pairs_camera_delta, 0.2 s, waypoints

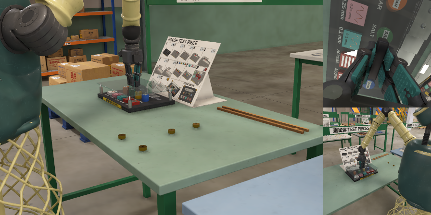R -128 -120 1801, 3 96 27, 85 -16 49, 16. Base. Camera 466, -3 -96 -27

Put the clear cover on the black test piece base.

position x=+1 y=+8 z=+1 rotation rx=+0.3 ry=-0.1 rz=-0.1 grip=-16 | base forward=+0 left=+0 turn_left=+0.0
